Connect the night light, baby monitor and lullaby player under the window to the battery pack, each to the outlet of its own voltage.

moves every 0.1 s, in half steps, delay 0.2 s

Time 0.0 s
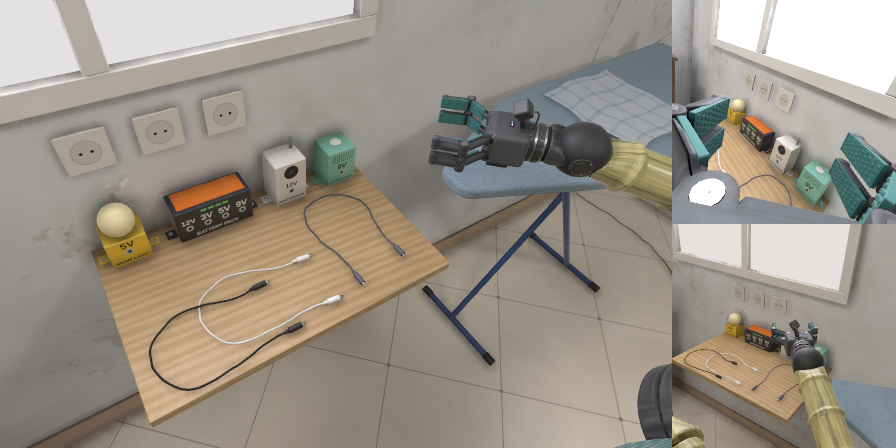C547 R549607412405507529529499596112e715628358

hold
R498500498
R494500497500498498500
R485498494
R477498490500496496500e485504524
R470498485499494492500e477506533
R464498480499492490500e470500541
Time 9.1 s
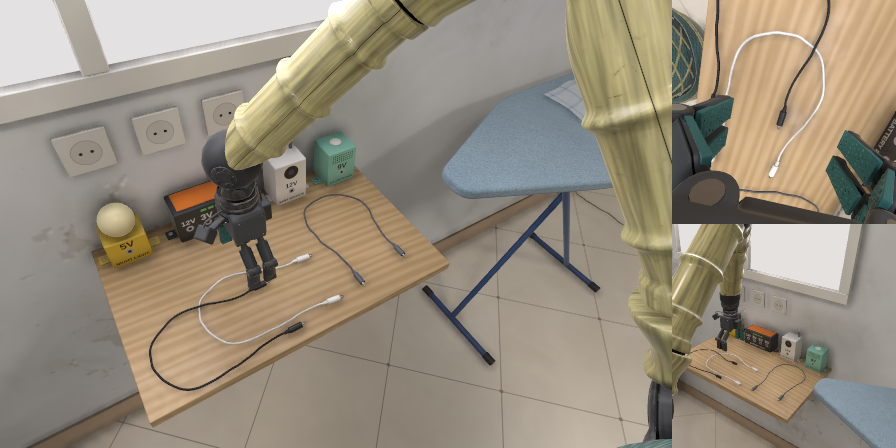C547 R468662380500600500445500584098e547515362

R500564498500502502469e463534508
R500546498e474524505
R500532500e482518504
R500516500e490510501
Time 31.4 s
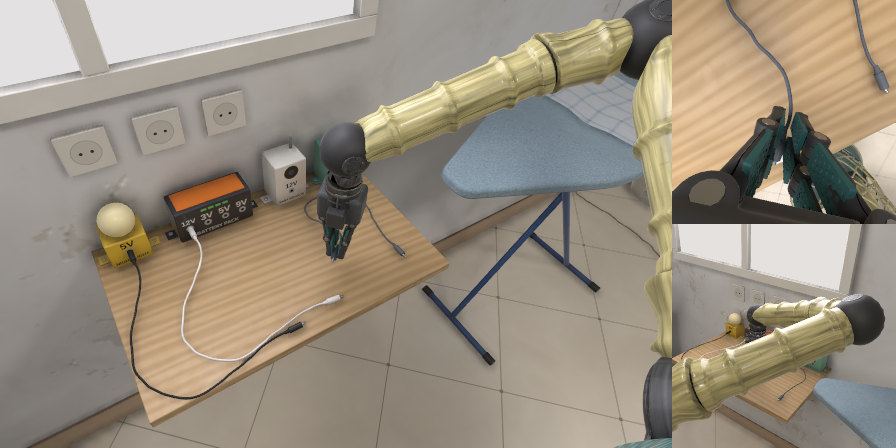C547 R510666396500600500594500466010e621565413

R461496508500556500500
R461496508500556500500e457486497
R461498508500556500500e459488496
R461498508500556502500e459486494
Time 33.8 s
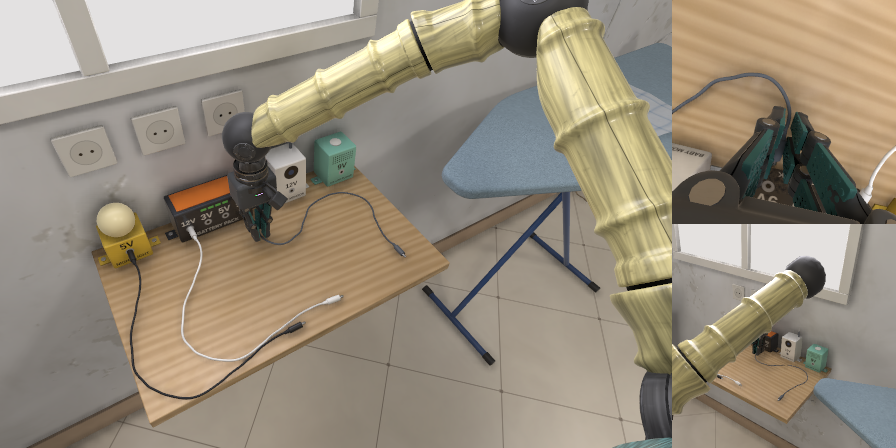C547 R469675413500600500415500447010e571554405

hold
R491500509
R484500520
R482500522e488516503
R484500520e490514503
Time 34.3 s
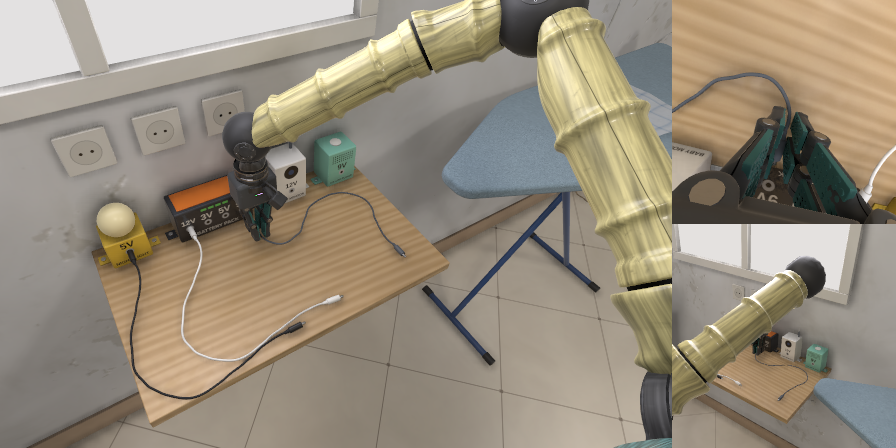C547 R468675414500600500415500447010e570555405

R490498515e492508501
R491498511e494504501
R493500509e494504501
R493500509e494504501
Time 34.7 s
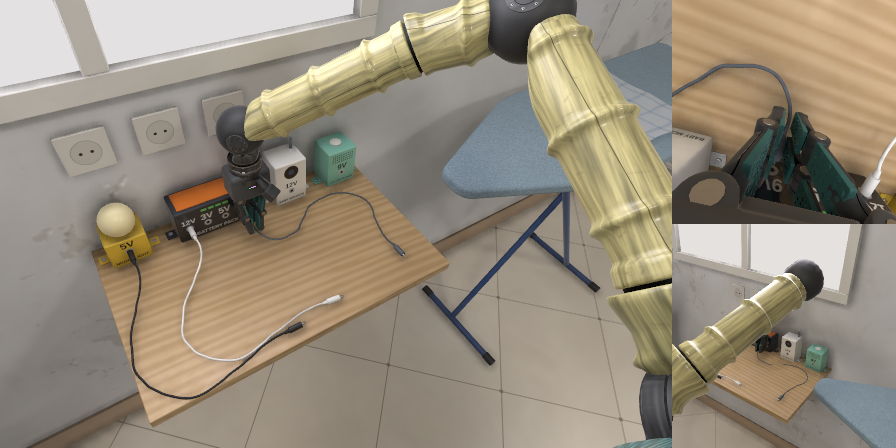C547 R465675418500600500415500447010e568557405

R493500511e496506500
R491498511e494506501
R491498513e494506501
R490498515e494504501
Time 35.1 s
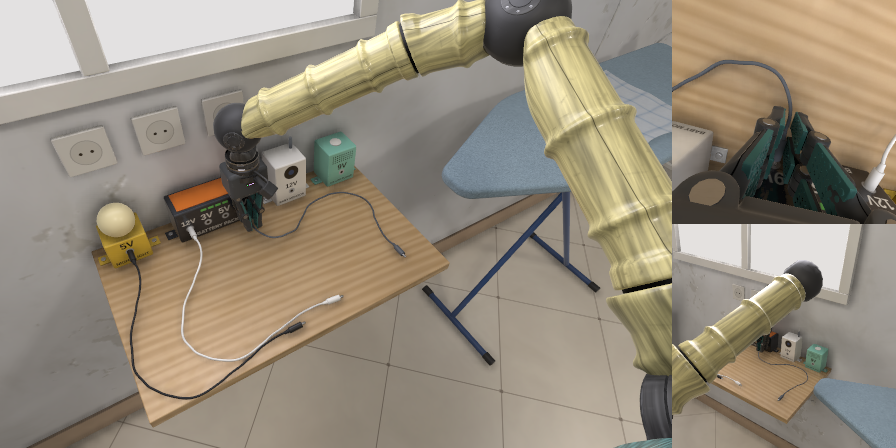C547 R463675420500600500415500447010e567558405

Re496504500
R495498507502502502500
hold
hold
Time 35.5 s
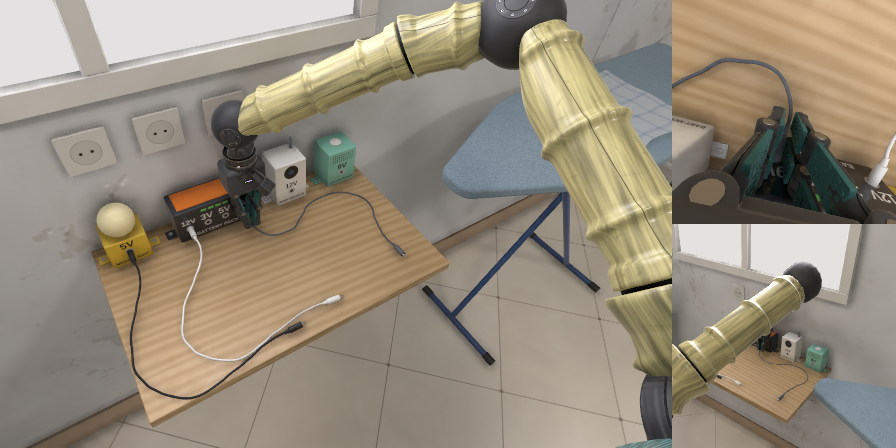C547 R463675422501600499415500447010e566560405

R498498502
R502498496
hold
R502498496
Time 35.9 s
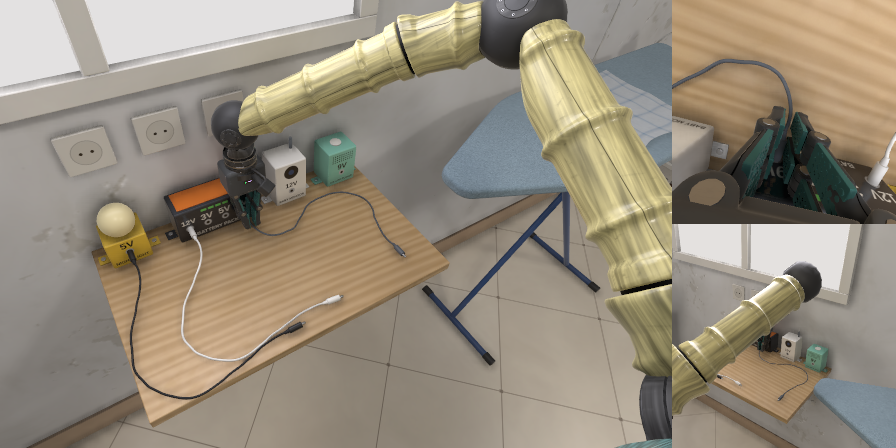C547 R462675422501600499415500447010e566559405

hold
hold
R502498496500500500518
hold
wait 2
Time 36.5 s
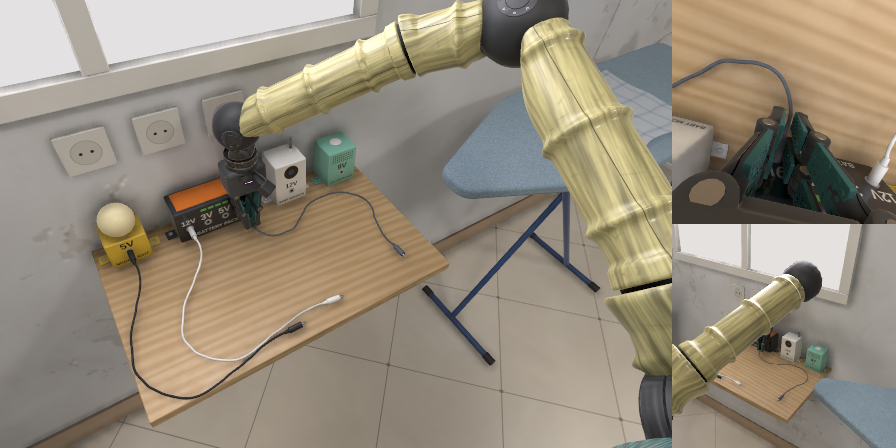C547 R463675421500600500415500447010e566559405

R504486500
R512462497
R529442493500510500500e540466498
R555438492500528500500e562456497
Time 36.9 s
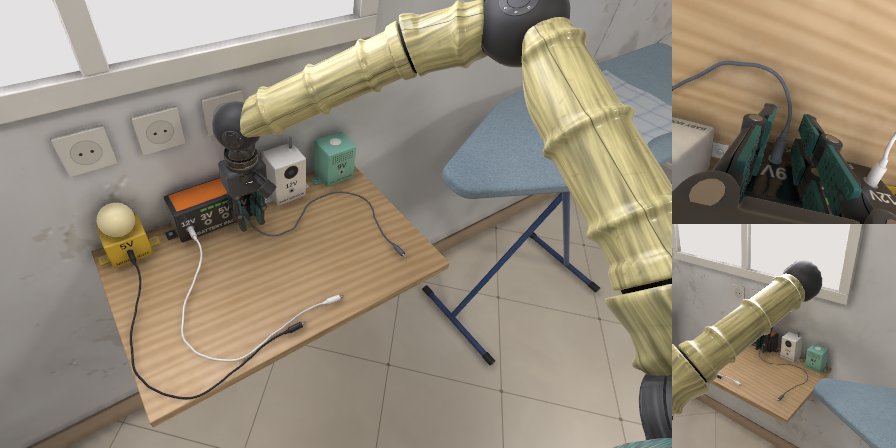C547 R463674421500600500415500447028e567558405

R580450497500542500500e578452495
R595470502500548498500e584460497
R599486507498550498500
R602492511498552498500
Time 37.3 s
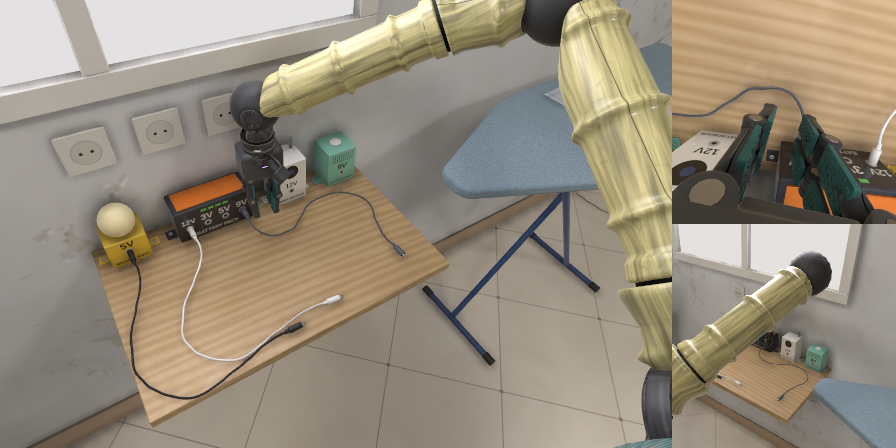C547 R474662420499600501407500464028e580549404

R602494511500550498500
R604496511500550498500e590480492
R604496511500552500500e592486492
R604498513500552498500e589486488
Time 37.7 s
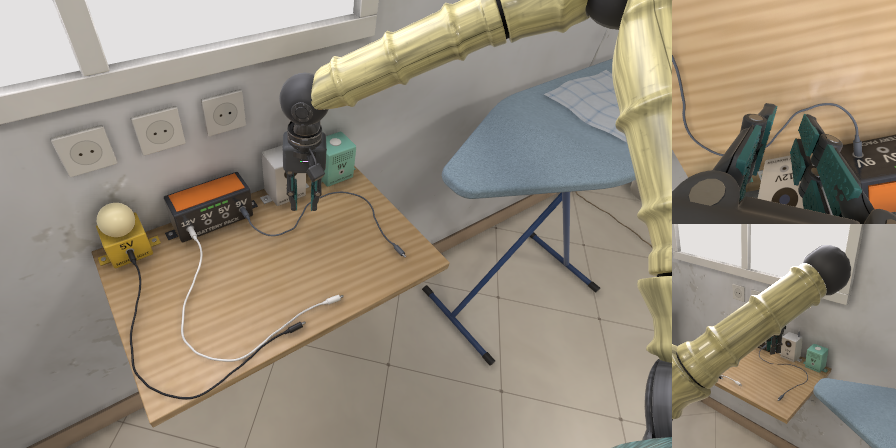C547 R493660422500600500400500496028e598542403

R602498513500550498500e585486485
R602498513500550498500e585488483
R604498513500550498500e584490479
R604500513500550498500e582490475
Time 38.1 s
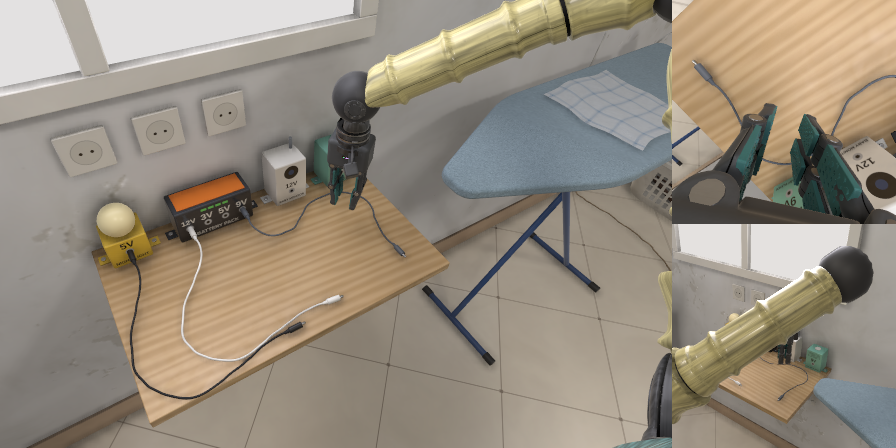C547 R518660424499600500407499537028e618539401

R602500513500550498500e580490473
R602498513500552498500e577488469
R602500515500552498500e570486464
R602502513500550498500e545464455
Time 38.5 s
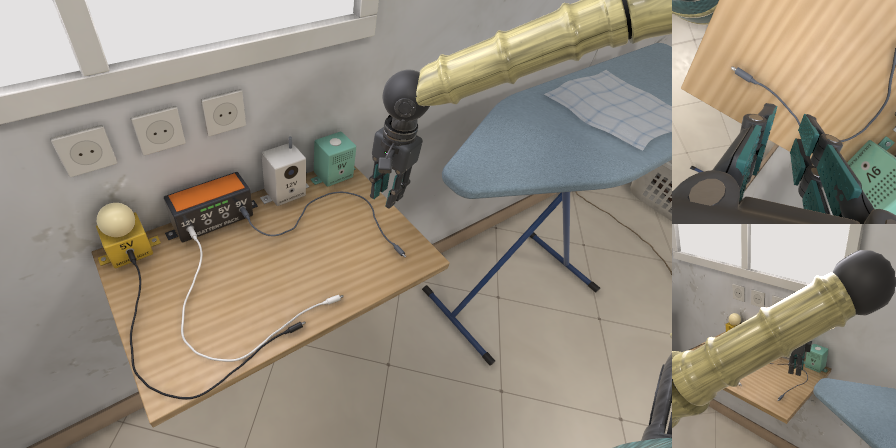C547 R540659427499600500427499568028e637538396

R596500512500546498500e512436446
R584498511500542498500e474414443
R569498508502536496500e452418447
R563500509502528496500e455438459
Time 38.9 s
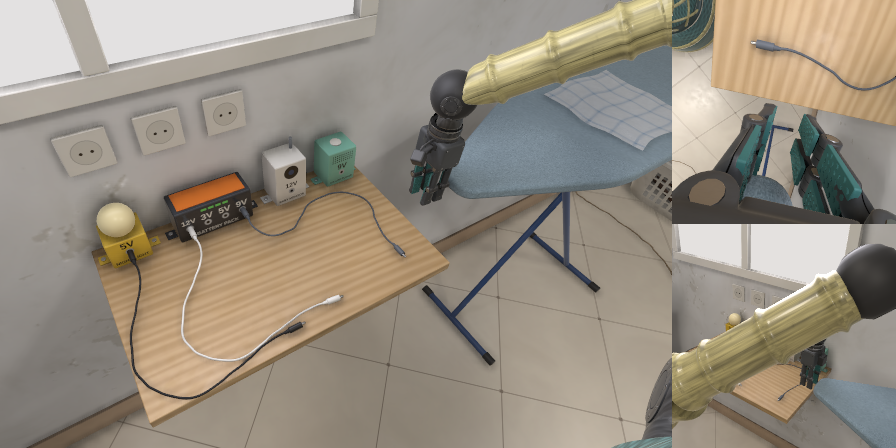C547 R561660430499600500456500590028e648530387

R554508514498520498500e473464475
R538510514e485484490
R502502504500498500500e506504503 B500500500
Re517510506
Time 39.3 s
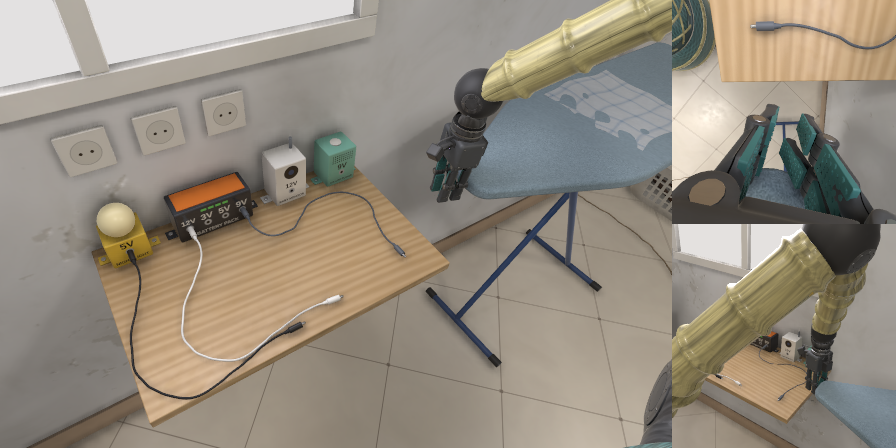C547 R569659429498600500475500597023e639517378

hold
hold
hold
R503502506
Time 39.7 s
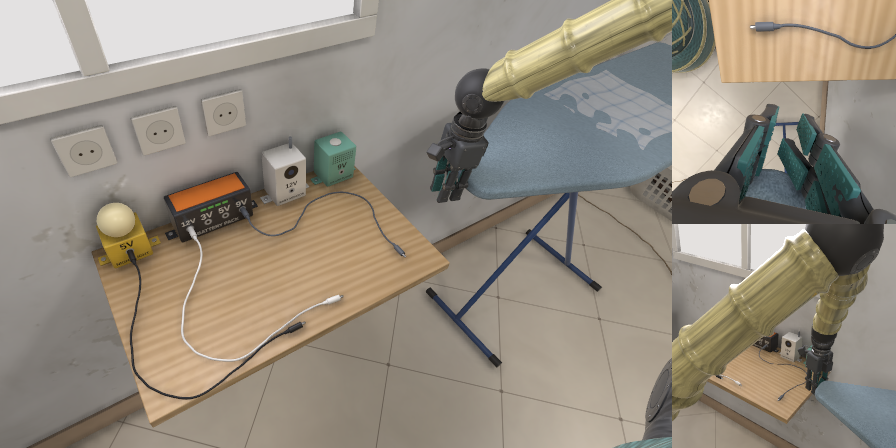C547 R569659429498600500475499597024e640517378

R502502504
R502502502
hold
R502500502
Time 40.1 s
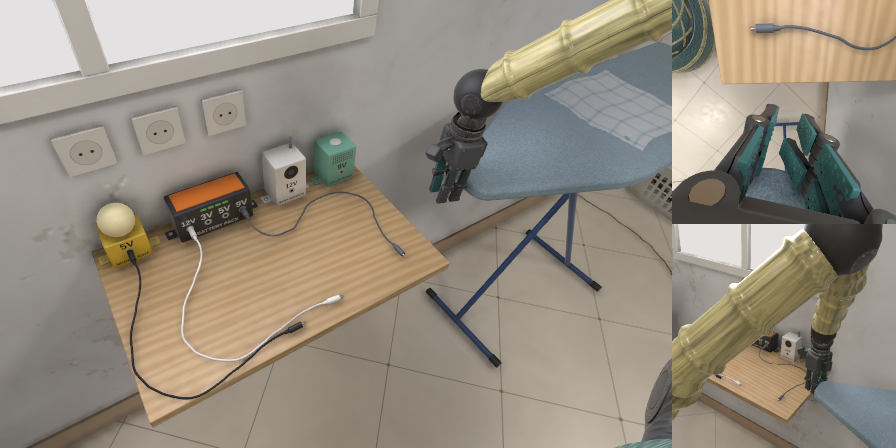C547 R568659429498600500475500597024e639517378

R500500502
R500500502
R500498502
hold
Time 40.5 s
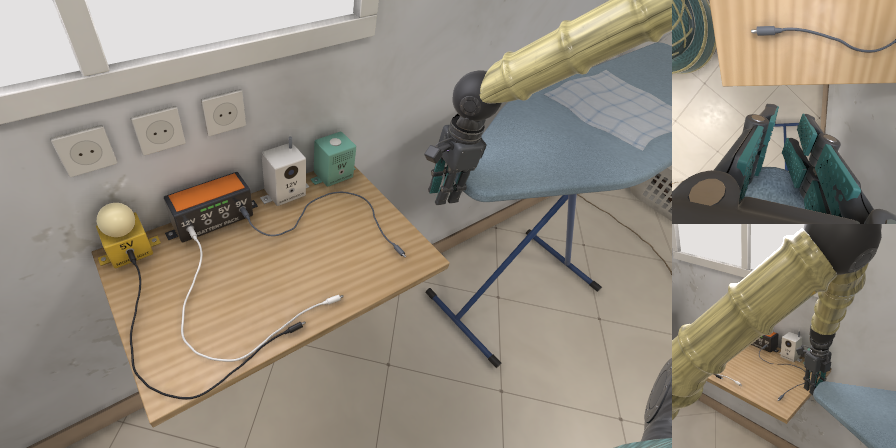C547 R568659428498600500475500597025e639517378

hold
R505498506
R498496500
R482494486e460476488
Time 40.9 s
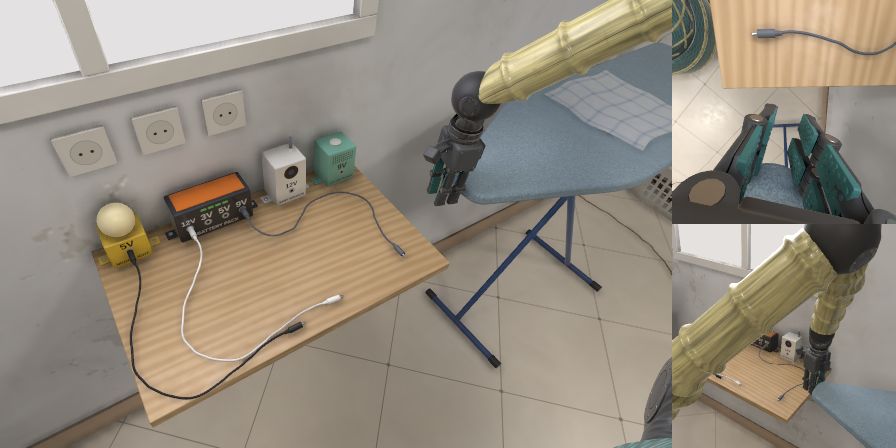C547 R567659428498600499475500597027e639517378

R469490471502506500500e423454474
R462488462502524498500e393442463
R463494456500540498500e387448462
R467498457500548498500e383452459
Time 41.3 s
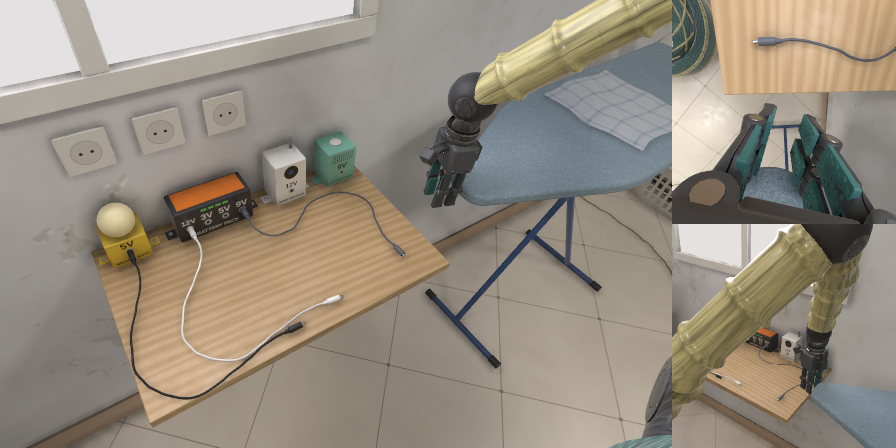C547 R564659426498600500476500597028e631512376

R474502461500552500500e380458453
R478506464500552500500e382466451
R476504462500552500500e388474450
R477502458500552500500e394482449
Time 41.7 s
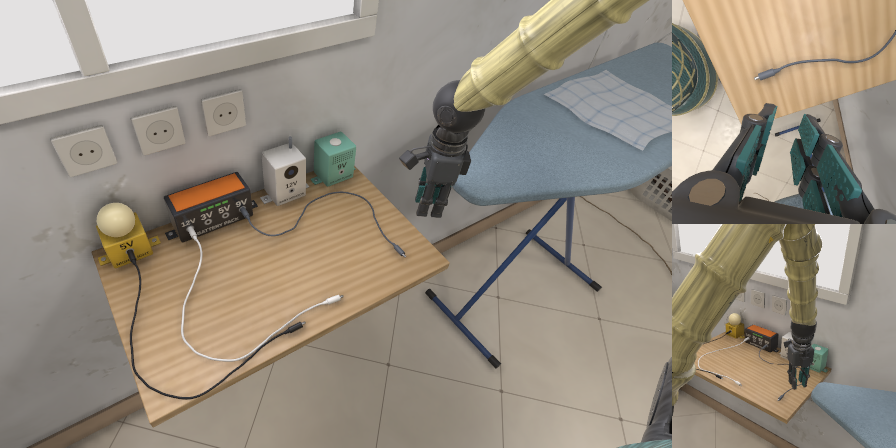C547 R557658417499600501510499599028e604501366

R479504460500552500500e398488451
R480508462498552500500e404494450
R482506468498542500500e425498460
R492502481500522500500e461498478
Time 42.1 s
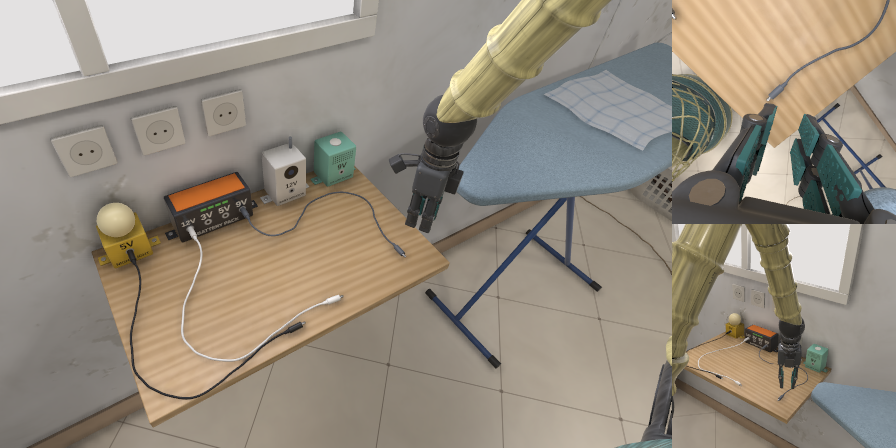C547 R553659408500600501548499588028e580496355

Re491498495
hold
hold
R485518514500512500500e465518510
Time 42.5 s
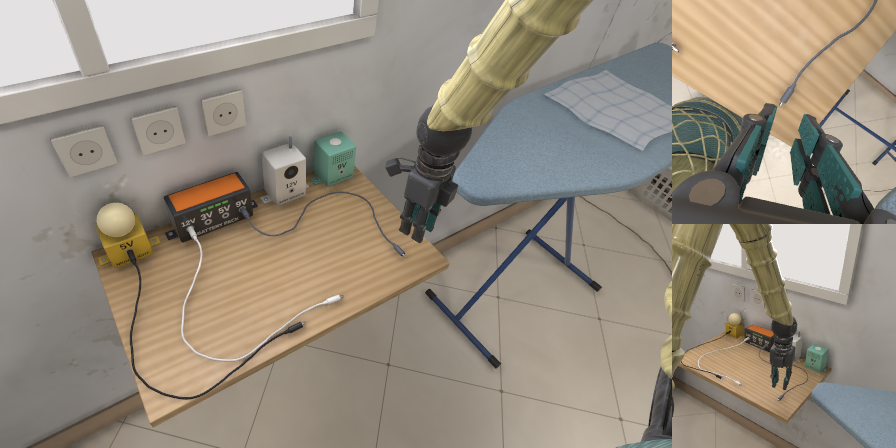C547 R550660404501600501564499577028e570496349

R471540529500526500500e424538520
R464560538500532500500e413554532
R468566536500532500500e422558537
R482566522500526502500e438556539
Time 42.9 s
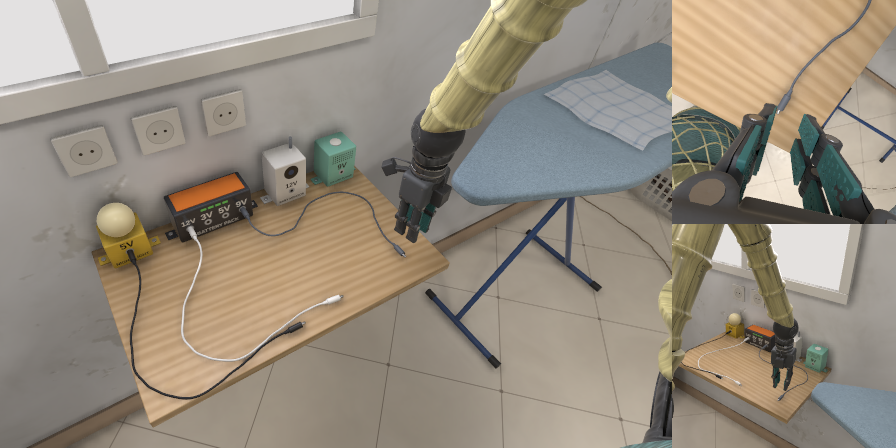C547 R548664407500600500571499570028e562500351

R493560509502516502500e466544540
R500548500
R502534498
R500516498
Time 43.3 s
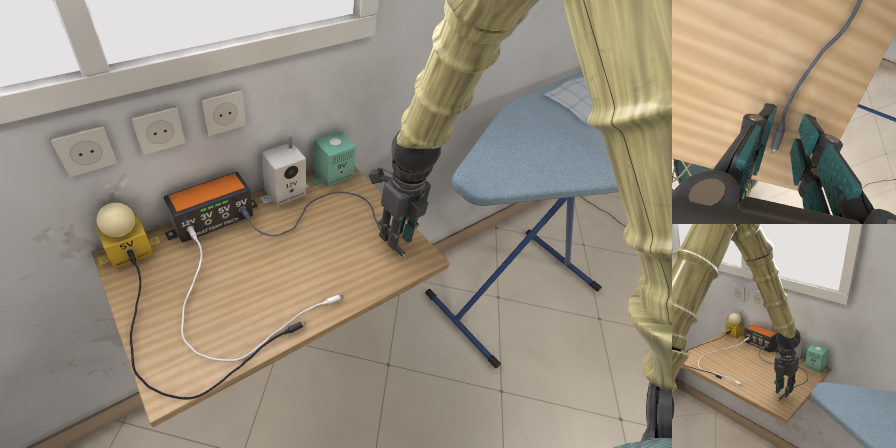C547 R543678412501600500583499556028e549512359

hold
R500504500500500500500
hold
R500504500500500500472
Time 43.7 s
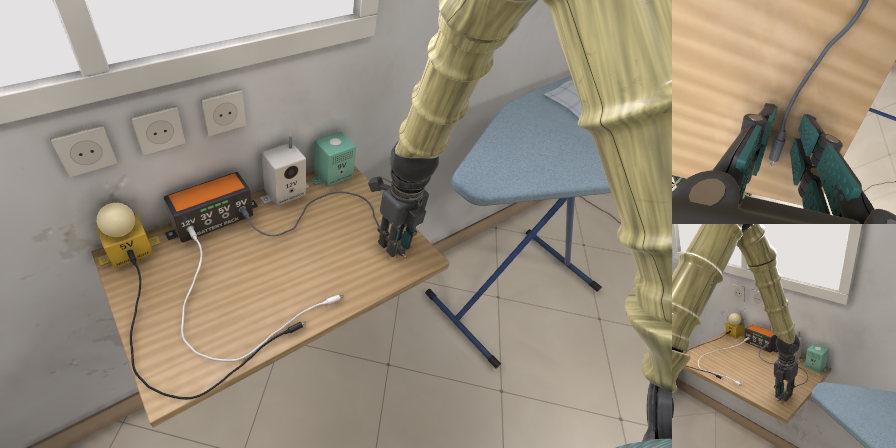C547 R543682412500600501583500555028e549514363

hold
hold
hold
hold
hold
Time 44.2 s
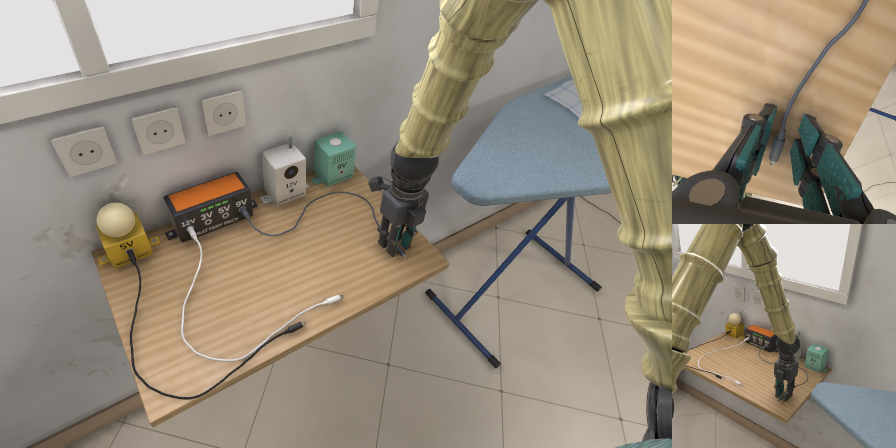C547 R543682412500600500583500555028e549514363

R500504500
hold
R500500500502498500500
R500482500502490500500
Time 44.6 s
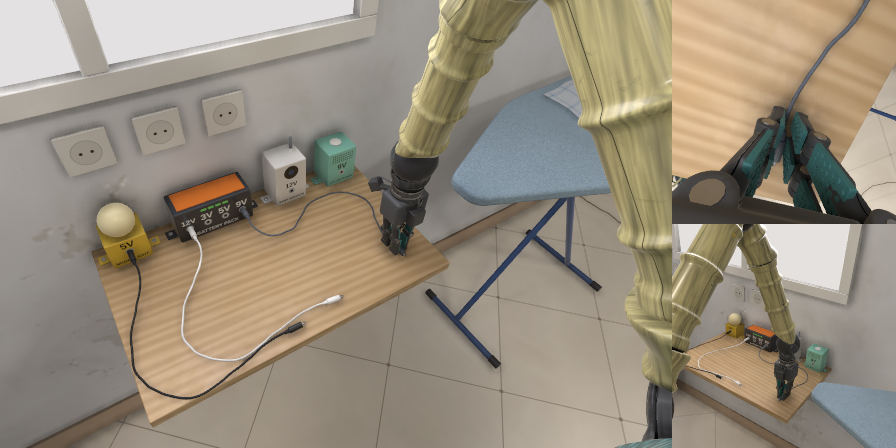C547 R543682412500600500583500555010e549514363

R498464502500480500500
R496456502500464500500
R496462504500452500500
R497470506500446498500
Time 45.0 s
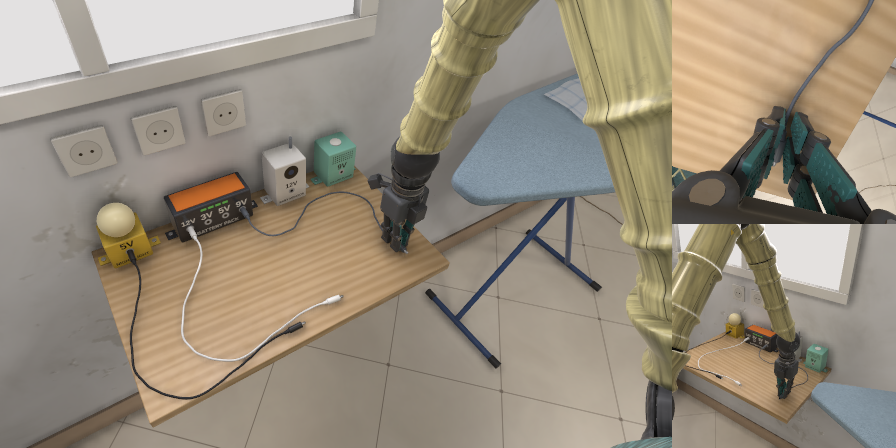C547 R543679413500600501579500561010e550512361

R495470509500444498500e538482498
R493470509500444498500e543484503
R493470513500444500500e541486506
R492476517498444500500
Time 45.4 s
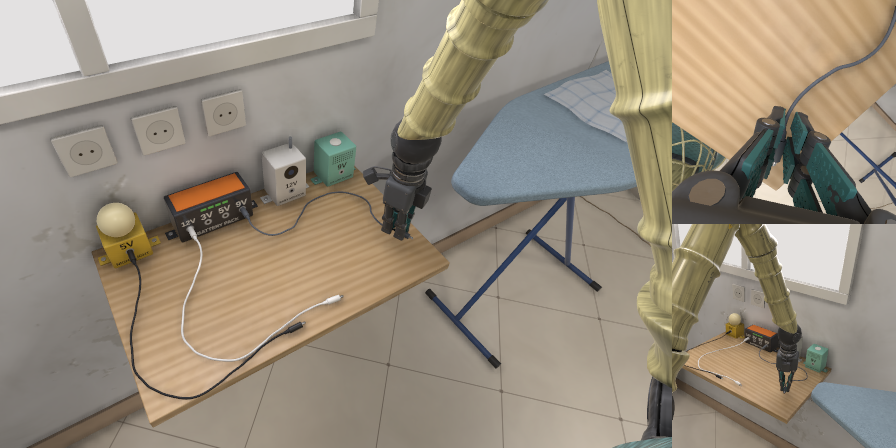C547 R542672414500600501550499587010e557507359

R488480521498444500500
R487486524500444500500
R487488526500446500500
R487492526500444500500
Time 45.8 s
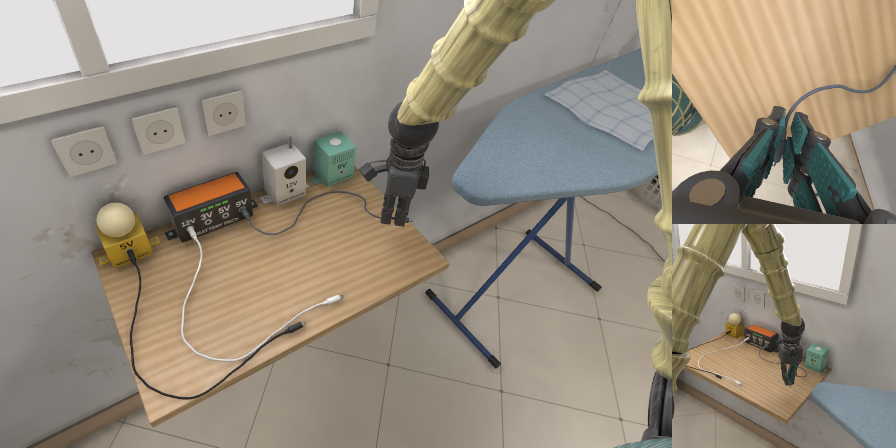C547 R540666418500600500509500600010e565505361

R485494526500444500500
R485496528502446500500e536512530
R485496528502446500500
R487498526500444500500
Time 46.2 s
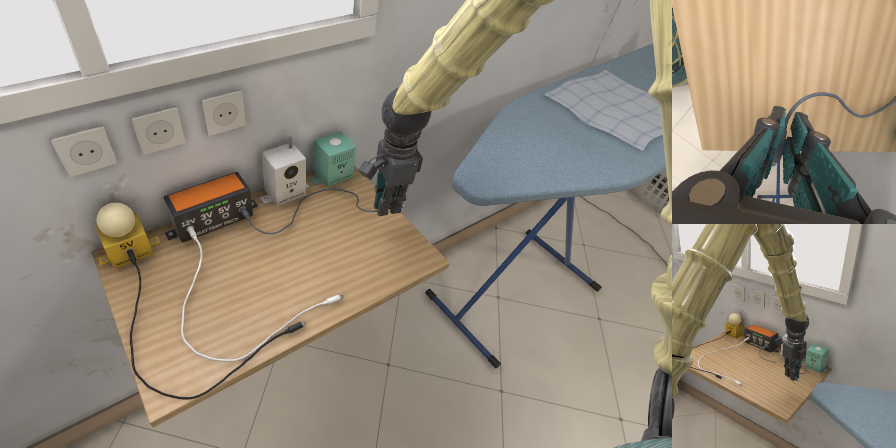C547 R537664423500600500467500594010e572506366

R485500528500444500500
R485502528500444500500
R485504528500444500500
R485504526500444500500e536526538
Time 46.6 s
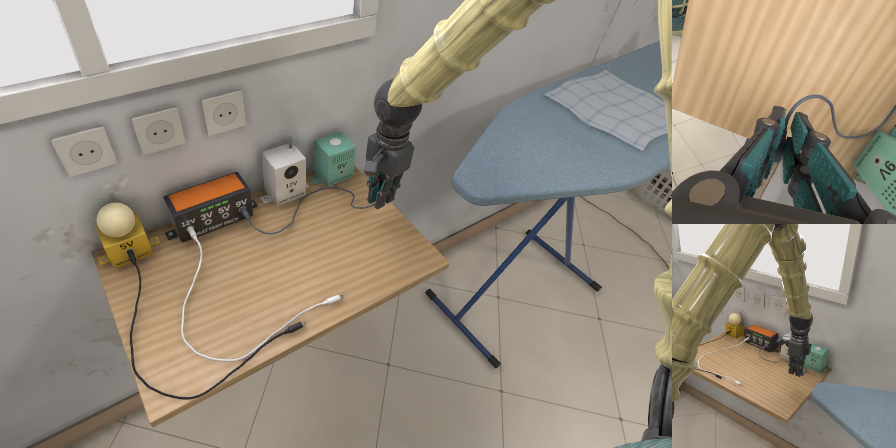C547 R534664429500600500431500573010e580510373

R485504526500446500500e536528538
R485506526502444500500e532530537
R485510526502444500500e530532537
R487512526500446500500e526534535
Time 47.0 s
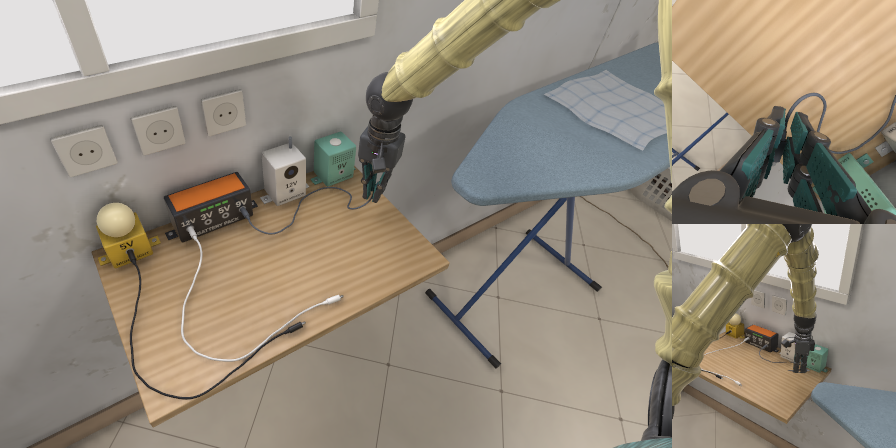C547 R531665436500600500408500539010e587515381

R487512524500446500500e526536535
R486514522500444500500
R486518520500444500500
R486518520500444500500
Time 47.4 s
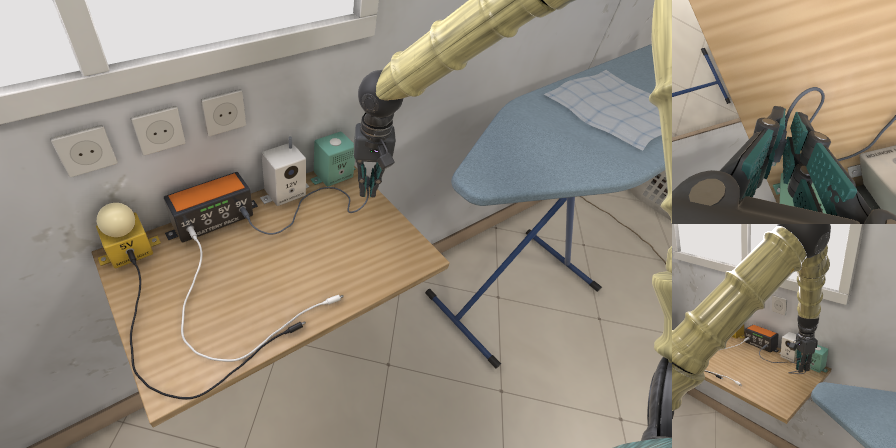C547 R528668441500600500400500497010e593523389

R486518520500448500500
R486520520500460500500
R488520517502476502500
R493512511502488502500
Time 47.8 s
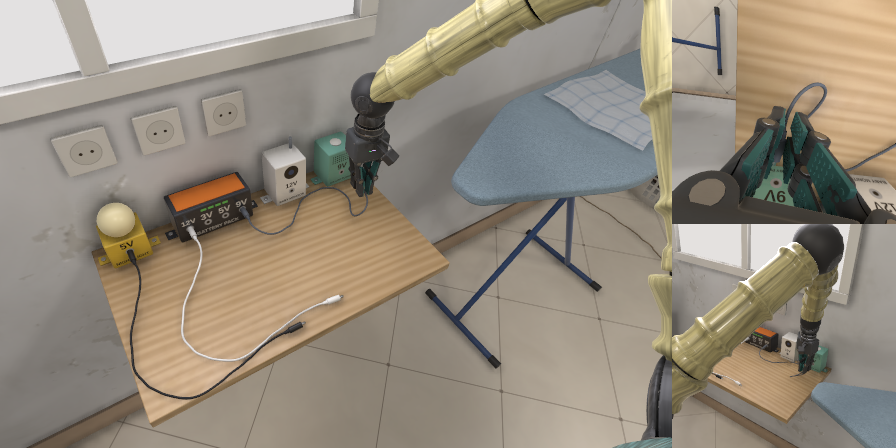C547 R525672446500600500410500457010e597531396

R498504502
R500498498500500500500
hold
hold
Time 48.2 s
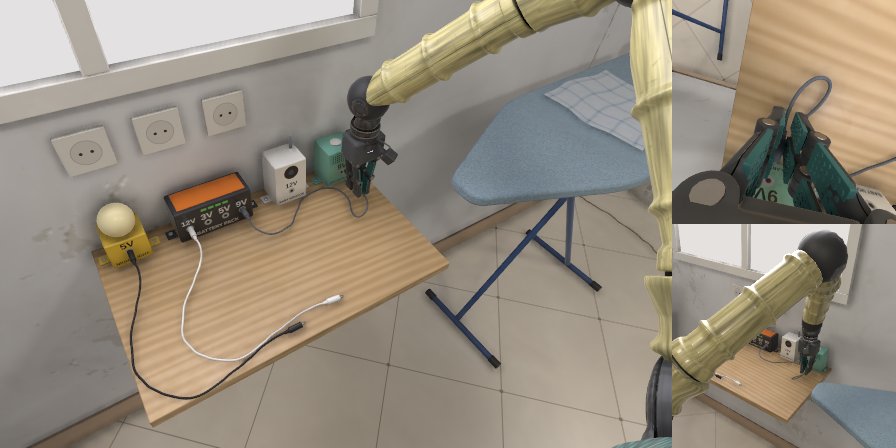C547 R524675449500600501416500446010e597535399

R495500509e501510506
R490500515e497516510
R488502517
R490500515
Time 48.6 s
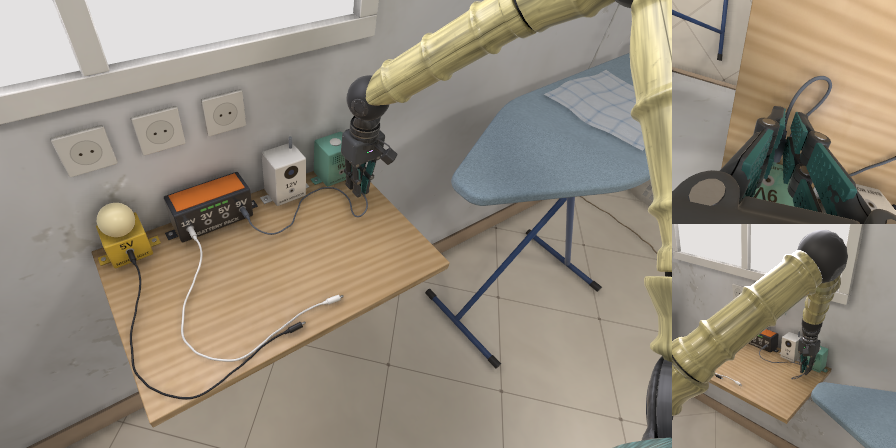C547 R523675449500600501415500447010e597535399

R491498513
R493498509
R493500509
R493500511
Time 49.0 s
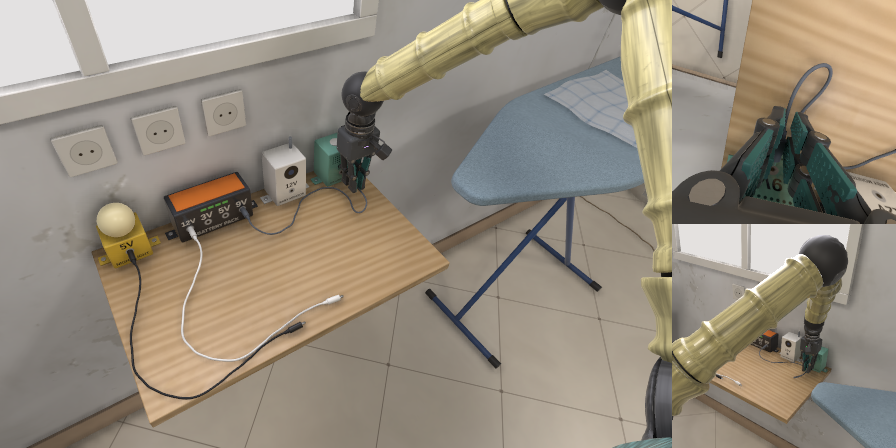C547 R521675453500600500415500447010e595538401

R493498511
R491496513
R490498515
R490498515
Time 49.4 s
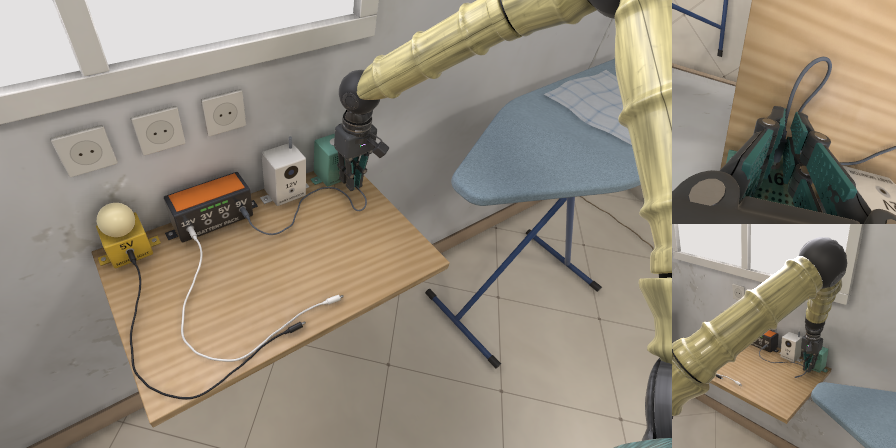C547 R520675455500600500416500447010e594539401

R491498513
hold
hold
R498498502
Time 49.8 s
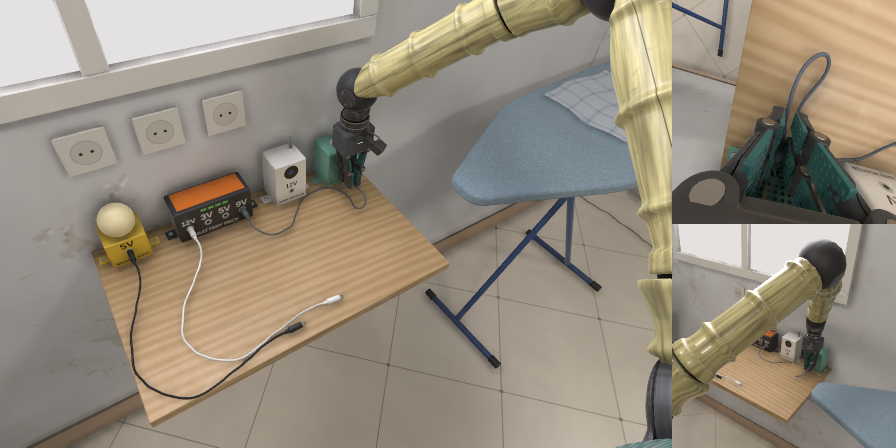C547 R519675456501600499415500447010e593540402

R502498498
hold
hold
R500496498500500500517
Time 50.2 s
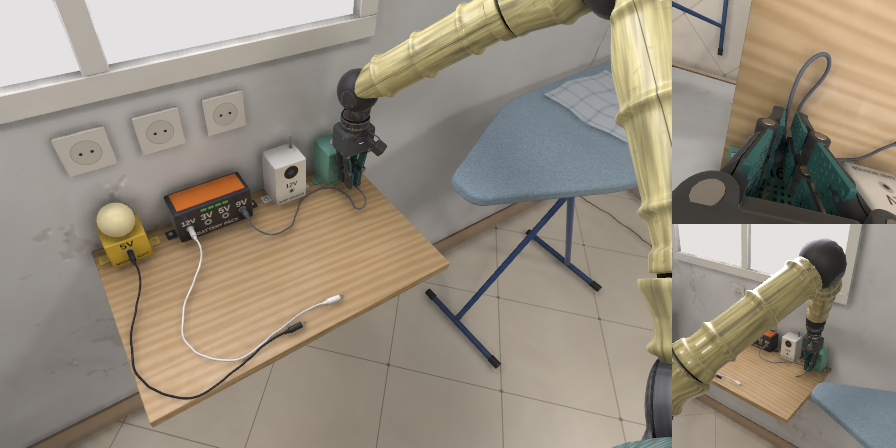C547 R519675456500600500415500447010e593540402

hold
hold
hold
R502496498
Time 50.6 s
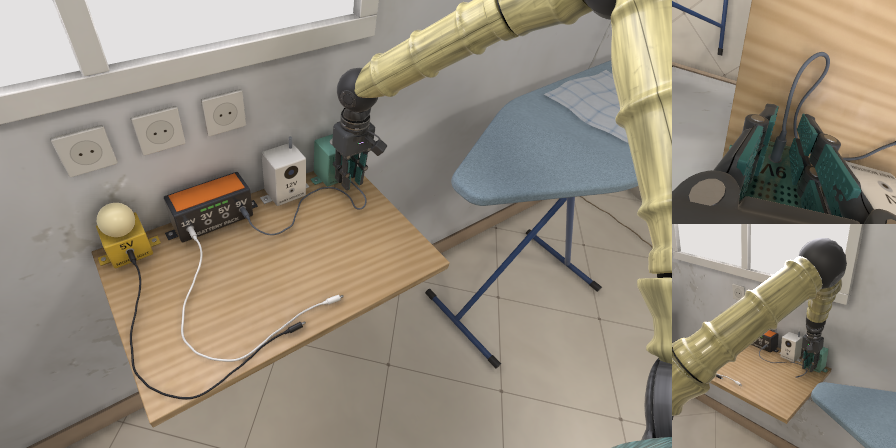C547 R519675456500600500415500447027e593539402

R501476492
R502450482500504500500e518470482
R502436460500520500500e514448466
R501440436500538500500e499432452
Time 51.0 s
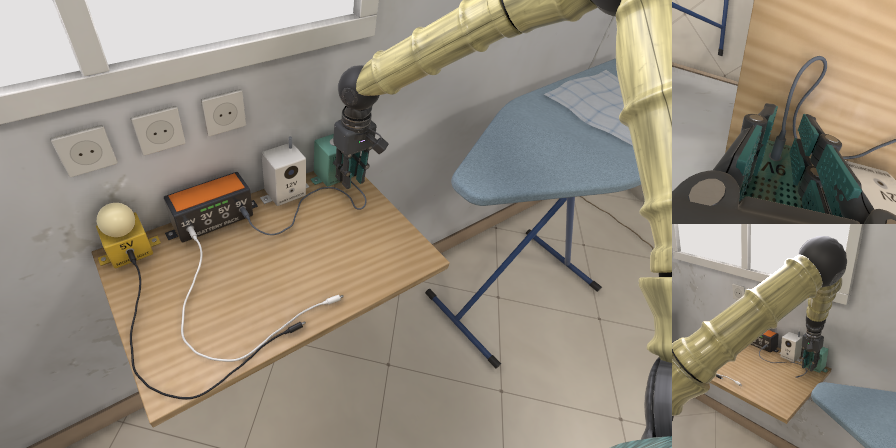C547 R519672455500600500415500447027e594538401

R497456416500550500500e481426442
R495476404500552498500e467432439
R495490400500552498500
R493496398500554500500
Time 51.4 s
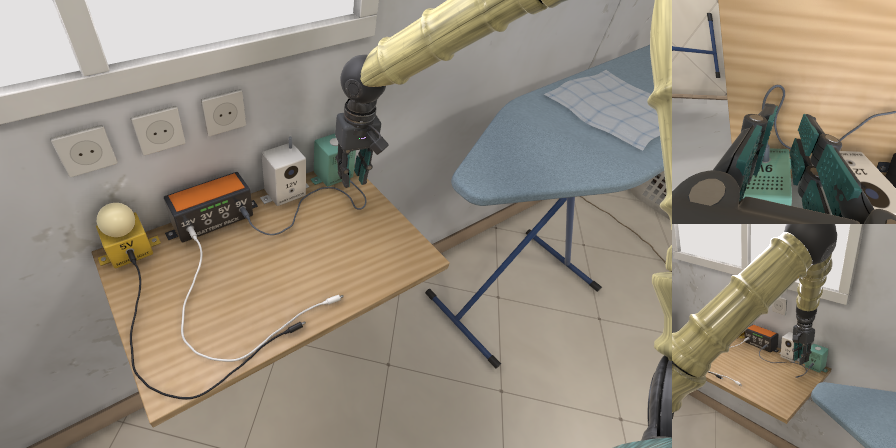C547 R519661440499600501403500474027e595524391

R491496398498552500500
R493498396498552500500e448452431
R491498398498552500500e446456430
R493500400498552500500e444460428
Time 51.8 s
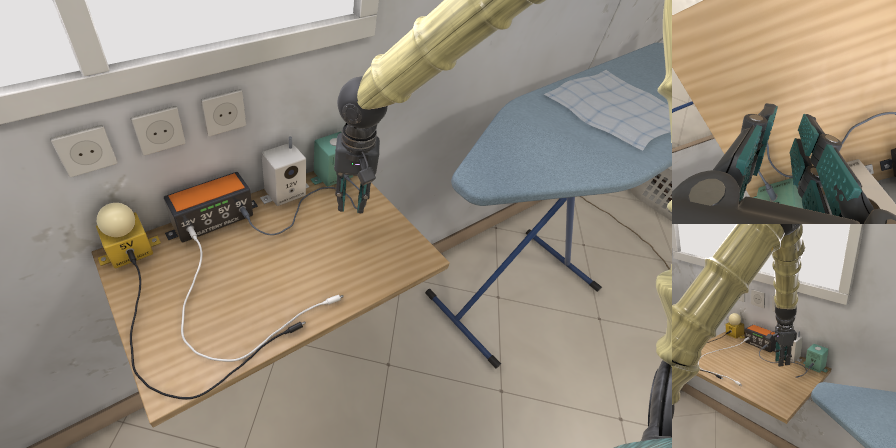C547 R517660418500600501401500513027e584511376

R493500400500552500500e443464424
R491500400500552500500
R492500410498548500500
R493502422498540500500
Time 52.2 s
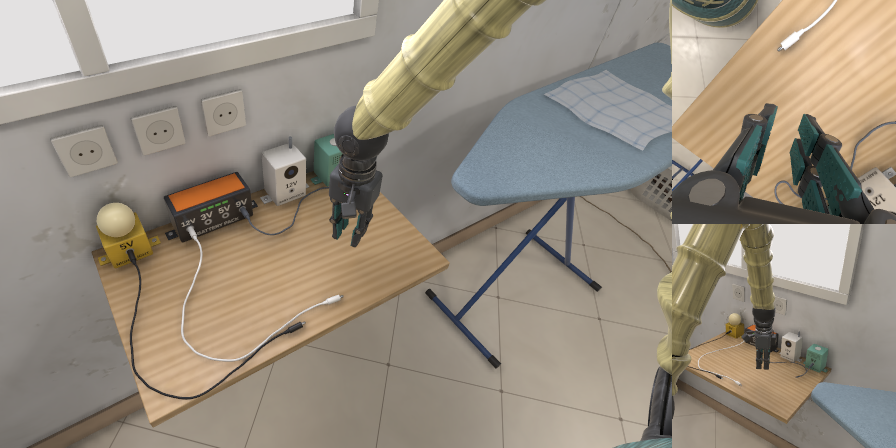C547 R516660397500600501414499551027e571502359

R495502438498532500500
R495500452498524500500
R497500472498514500500
hold
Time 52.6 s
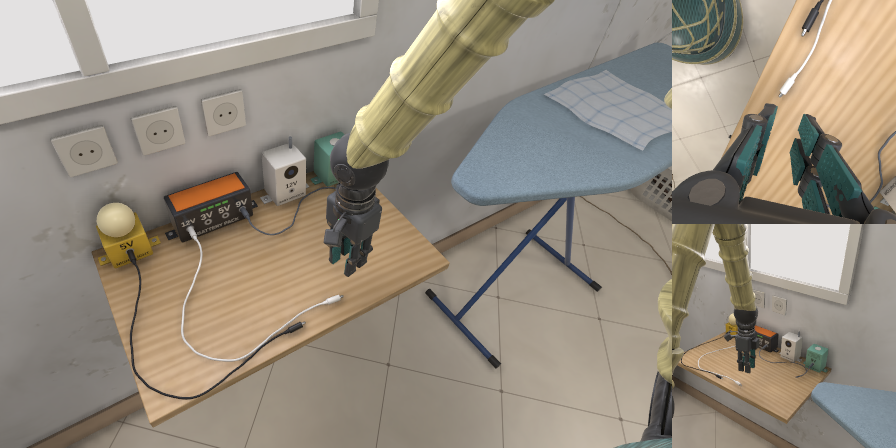C547 R515660381500600501432500573027e561497345

R500500500500500500500
hold
R498502496500502500500
R483520488500510500500
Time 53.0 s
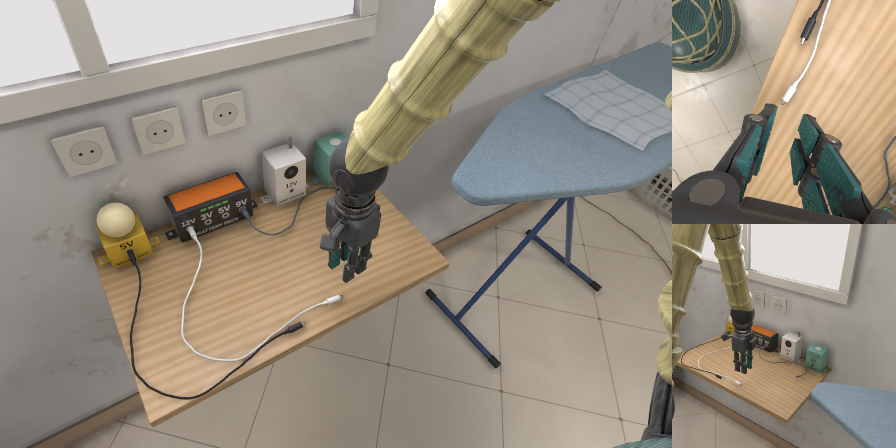C547 R514660379500600501435500576027e560497342

R468540479500520500500
R457556475500530500500
R457566473500532500500e422542505
R474568483500524502500e437544517
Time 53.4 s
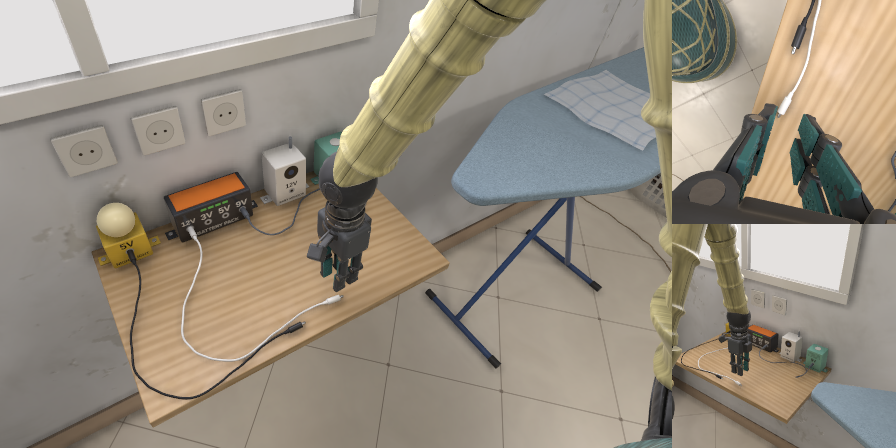C547 R510666376501600500443500582027e553499341

R491562495500514502500e454540523
R500546498
R500532498500502502500
R500516500
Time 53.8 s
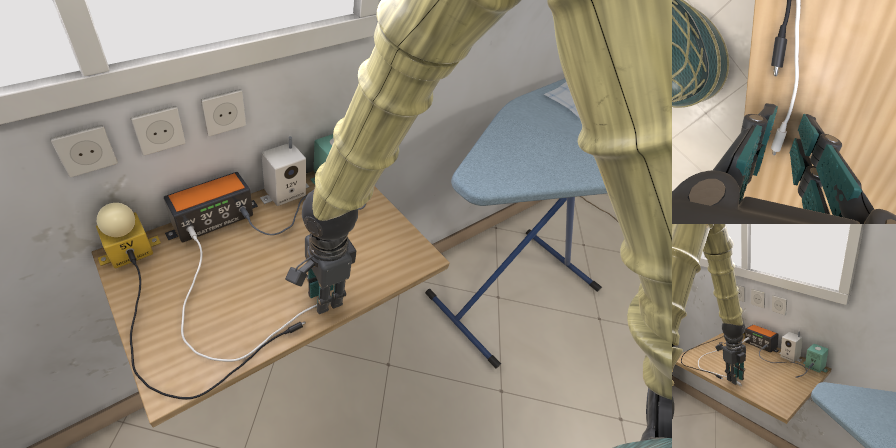C547 R505680373501600500457500590027e538509343

R500506500500500500500
hold
hold
R500506500502500500490
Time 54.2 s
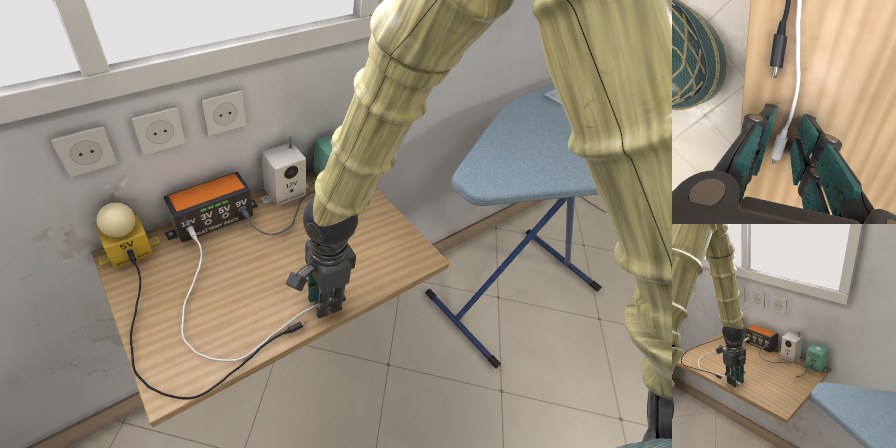C547 R505682373500600500457500590027e536511346

R500506500502500500490
R500506500500500500490
R500506502500500500482
hold
